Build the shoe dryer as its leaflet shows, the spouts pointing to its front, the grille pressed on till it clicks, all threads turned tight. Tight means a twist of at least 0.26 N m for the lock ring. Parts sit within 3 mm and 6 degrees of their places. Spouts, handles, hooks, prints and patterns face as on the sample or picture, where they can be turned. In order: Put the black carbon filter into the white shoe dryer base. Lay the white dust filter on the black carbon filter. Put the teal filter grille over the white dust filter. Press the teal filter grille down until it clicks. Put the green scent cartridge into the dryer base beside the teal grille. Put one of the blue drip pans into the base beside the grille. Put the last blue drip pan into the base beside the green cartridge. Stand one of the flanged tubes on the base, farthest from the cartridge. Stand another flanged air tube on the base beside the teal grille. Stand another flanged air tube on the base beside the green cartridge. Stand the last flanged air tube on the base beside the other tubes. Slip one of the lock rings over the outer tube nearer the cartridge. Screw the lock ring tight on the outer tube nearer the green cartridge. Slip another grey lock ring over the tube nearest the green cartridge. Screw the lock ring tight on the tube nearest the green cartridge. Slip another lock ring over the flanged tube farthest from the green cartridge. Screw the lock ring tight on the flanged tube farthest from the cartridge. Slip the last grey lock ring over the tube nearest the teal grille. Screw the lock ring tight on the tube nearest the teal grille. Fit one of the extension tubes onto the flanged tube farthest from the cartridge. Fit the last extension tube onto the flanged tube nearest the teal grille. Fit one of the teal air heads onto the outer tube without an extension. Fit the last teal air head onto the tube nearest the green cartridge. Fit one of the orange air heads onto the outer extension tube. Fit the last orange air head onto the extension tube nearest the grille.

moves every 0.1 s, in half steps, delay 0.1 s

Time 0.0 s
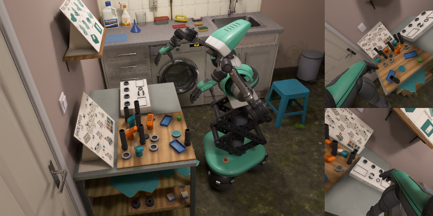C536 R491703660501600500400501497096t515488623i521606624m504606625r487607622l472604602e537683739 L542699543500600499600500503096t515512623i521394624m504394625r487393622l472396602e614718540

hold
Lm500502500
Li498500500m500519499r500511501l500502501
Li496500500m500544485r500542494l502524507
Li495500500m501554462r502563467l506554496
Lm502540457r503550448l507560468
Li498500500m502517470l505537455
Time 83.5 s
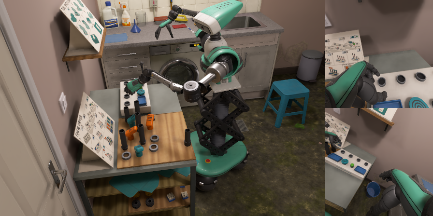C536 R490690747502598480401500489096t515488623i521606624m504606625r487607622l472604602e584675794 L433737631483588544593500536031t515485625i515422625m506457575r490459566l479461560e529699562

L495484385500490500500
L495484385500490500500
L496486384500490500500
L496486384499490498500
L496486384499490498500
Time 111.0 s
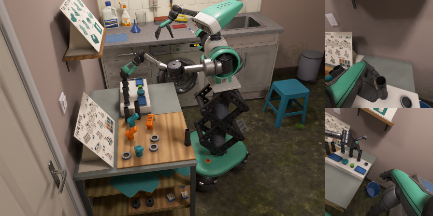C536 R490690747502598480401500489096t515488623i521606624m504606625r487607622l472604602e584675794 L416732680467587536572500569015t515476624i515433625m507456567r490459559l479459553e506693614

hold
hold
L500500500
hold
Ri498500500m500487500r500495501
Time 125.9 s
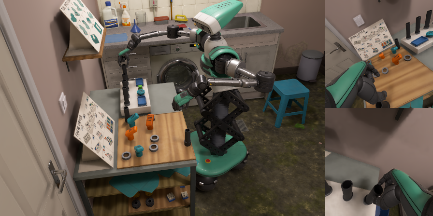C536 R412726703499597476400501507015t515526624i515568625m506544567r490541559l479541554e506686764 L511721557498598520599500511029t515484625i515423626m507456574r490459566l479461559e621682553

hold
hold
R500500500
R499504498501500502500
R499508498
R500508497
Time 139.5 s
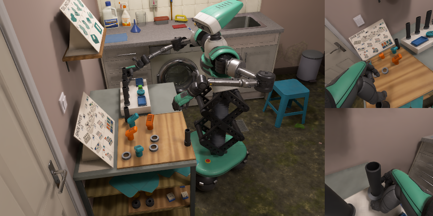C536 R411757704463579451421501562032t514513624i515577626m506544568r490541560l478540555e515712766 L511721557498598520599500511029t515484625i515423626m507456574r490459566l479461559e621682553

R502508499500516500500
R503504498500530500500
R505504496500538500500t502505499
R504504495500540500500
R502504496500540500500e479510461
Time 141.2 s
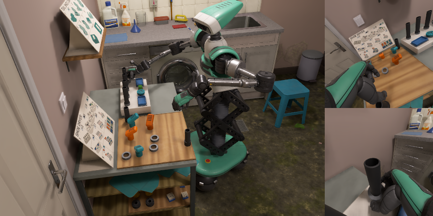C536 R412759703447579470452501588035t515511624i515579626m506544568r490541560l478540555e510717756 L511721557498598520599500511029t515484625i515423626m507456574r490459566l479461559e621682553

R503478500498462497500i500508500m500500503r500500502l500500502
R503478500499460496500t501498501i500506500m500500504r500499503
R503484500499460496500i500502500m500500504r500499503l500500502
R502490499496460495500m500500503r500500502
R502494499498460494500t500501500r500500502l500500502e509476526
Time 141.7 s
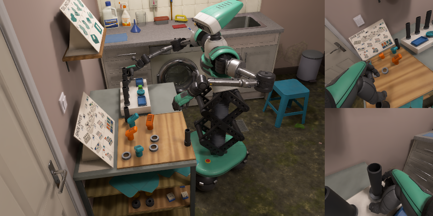C536 R413754702463580454426504567043t515506625i515586626m506543573r490540564l478540557e513713764 L511721557498598520599500511029t515484625i515423626m507456574r490459566l479461559e621682553

R502494499499462496500m500500501r500500502
R502502499499476498500
R504516499l501499501
R503514498
hold
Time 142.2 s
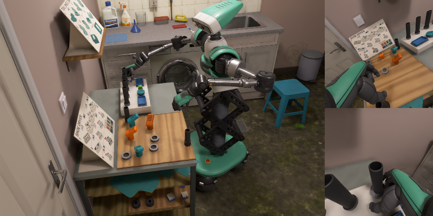C536 R414755702475580446413507550043t515507624i516587626m506543574r490540566l479539559e515710768 L511721557498598520599500511029t515484625i515423626m507456574r490459566l479461559e621682553

hold
R512504509500508500500i499499500
R523506515499516498500
R535506514499520498500
R540506503500520497500i499497500
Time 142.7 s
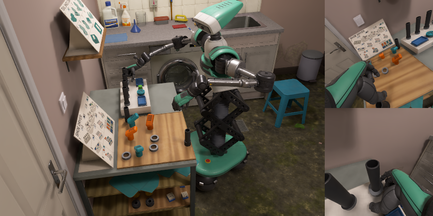C536 R417755704471580447417507555043t515507624i516588626m506543574r490540566l479539559e517711770 L511721557498598520599500511029t515484625i515423626m507456574r490459566l479461559e621682553

R540506490500520497500
R538506477500520497500
R530506463499520498500i499494500
R520506453499520498500i499492500
R507506445499520498500i500490500e470514455
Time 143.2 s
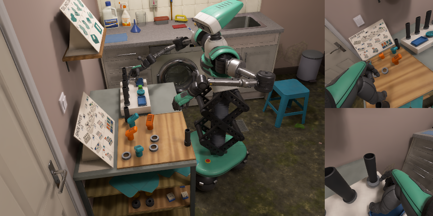C536 R425755700462580454428506569045t515507624i513592625m506543574r490540566l479539559e518713770 L511721557498598520599500511029t515484625i515423626m507456574r490459566l479461559e621682553

R497506445498516497500i502489501
R493498463498510497500
R497486490499502498500i501500501
R505484534500488500500i501504500
R504492566500474500500i501505500
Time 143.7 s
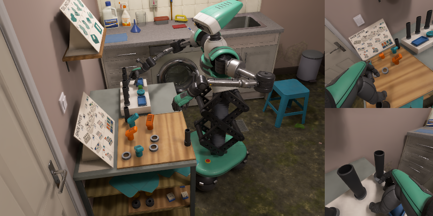C536 R425754692459581457435507575040t515507624i515582626m506543574r490540566l479539559e513715762 L511722556498598520599500511029t515484625i515423626m507456574r490459566l479461559e621683553

R482498573500468500500i500503500
R453498554500468500500
R437498516500468500500
R441500487500470500500
R466508481500480500500
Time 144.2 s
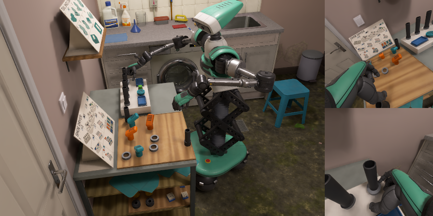C536 R417753704472581448417507555042t515507624i515586626m506543574r490540566l479539559e518711771 L511721557498598520599500511029t515484625i515423626m507456574r490459566l479461559e621682553

R493518490e492500493
R516516505500506500500
R525506514500516500500
R534506512500520500500
R540506503500522500500
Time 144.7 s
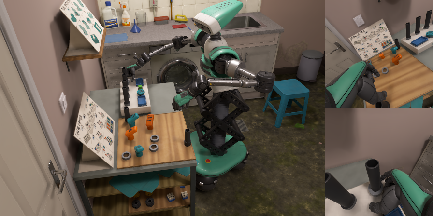C536 R417755704472580448417506555043t515507624i516588626m506543574r490540566l479539559e517711770 L511721557498598520599500511029t515484625i515423626m507456574r490459566l479461559e621683553

R542506489499520498500i499497500
R538506477500520497500
R528506464500520497500i499494500
R521506455499520498500i499492500
R510506446498520497500i500490500
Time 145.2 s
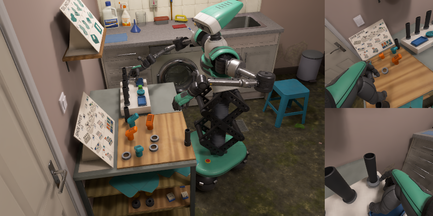C536 R425755701462580454428505569046t515507624i514592625m506543574r490540566l479539559e518714770 L511721557498598520599500511029t515484625i515423626m507456574r490459566l479461559e621683553

R497506445498516497500e469514448
R493498460498510497500i502493500e477502465
R497486490499502498500i501498500
R507486532500488500500i501503500
R504490566500476500500i500505501
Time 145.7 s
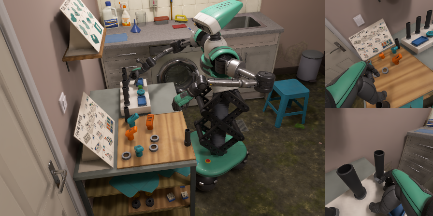C536 R425754692459581457435507575040t515507624i515581625m506543574r490540566l479539559e513716762 L511722556498598520599500511029t515484625i515423626m507456574r490459566l479461559e621682553

R481498571500468500500
R453500554500466500500i500502500
R439500518500468500500
R443500487500470500500
R466508478500480500500
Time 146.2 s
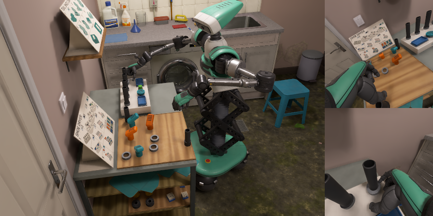C536 R417754704472581448417507555042t515507624i515586625m506543574r490540566l479539559e518711771 L511721557498598520599500511029t515484625i515423626m507456574r490459566l479461559e621682553

R492516489
R514514505500506500500
R525506514498516501500e515500517
R534506512500520500500e516498518
R540506503500522500500
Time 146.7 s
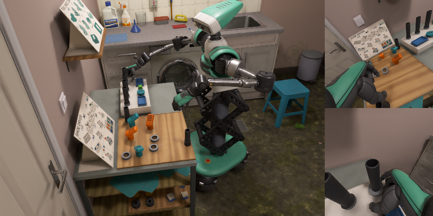C536 R417756704471580447417506555043t515507624i516588625m506543574r490540566l479539559e517712769 L511721557498598520599500511029t515484625i515423626m507456574r490459566l479461559e621682553

R540506490500522497500i498497500
R538506477500520497500
R530504463499520498500i498495501
R521506455499520498500i499493501
R508506447498518497500i500491501
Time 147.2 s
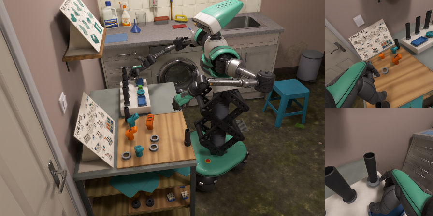C536 R425755700462580454428505570046t515507624i513592625m506543574r490540566l479539559e518714770 L511721557498598520599500511029t515484625i515423626m507456574r490459566l479461559e621682553

R497506445498516497500i502489501
R493500460498510497500
R496490488499502498500i501498500
R504484532499488498500i501503500e516478538
R506490565499474498500i501505500
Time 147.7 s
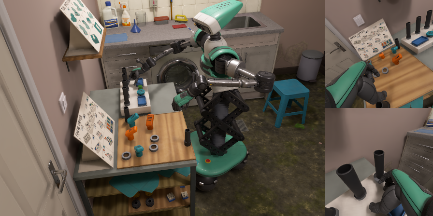C536 R425755692459580457435507575040t515507624i515582626m506543574r490540566l479539559e513717761 L511722556498598520599500511029t515484625i515423626m507456574r490459566l479461559e621682553

R482496573500468500500
R453500554500468500500
R437500516500468500500
R442500488500470500500
R466508481500480500500
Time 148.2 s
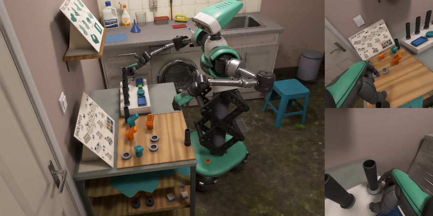C536 R417754704473580447417507555042t515507624i516586626m506543574r490540566l479539559e518711771 L511721557498598520599500511029t515484625i515423626m507456574r490459566l479461559e621682553

R492518489
R504516495
hold
Ri499499499
hold
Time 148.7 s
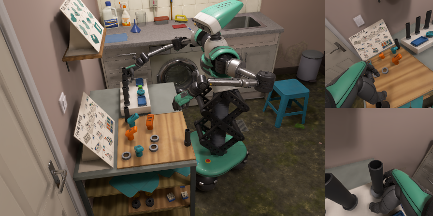C536 R414756702475580446413507550043t515507624i516587626m506543574r490540566l479539559e516712768 L511721557498598520599500511029t515484625i515423626m507456574r490459566l479461559e621682553

R503504500
R514504509500508500500i499498500
R525504517500516500500
R535504514500520500500i498497500e516498518
R540504503500520497500
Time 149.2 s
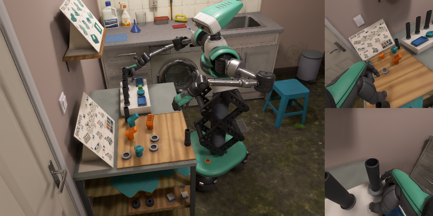C536 R417756704471580448417506555044t515507624i516588625m506543574r490540566l479539559e517712769 L511721557498598520599500511029t515484625i515423626m507456574r490459566l479461559e621682553

R539506489500520497500i498496501
R537506475500520497500
R530504463499520498500i500494501
R521502455499520498500i501492500
R508502447499518498500
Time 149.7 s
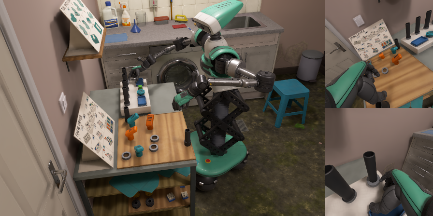C536 R425756701462581454429506570045t515507624i512590625m506543574r490540566l479539559e518714769 L511721557498598520599500511029t515484625i515423626m507456574r490459566l479461559e621682553

R497500445499516498500i503492501
R493492463i503496501
R497482490i502500500
R505482534498488501500i501504500
R503490565498474501500i500505500e535470568
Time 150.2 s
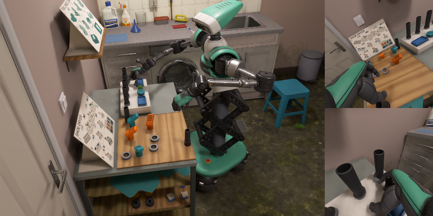C536 R425755692459581457435507575040t515507624i516582626m506543574r490540566l479539559e513717761 L511722556498598520599500511029t515484625i515423626m507456574r490459566l479461559e621682553

R481498571500468500500e532466561
R453500554500468500500
R439498518500468500500
R443502487500470500500
R465508479500480500500
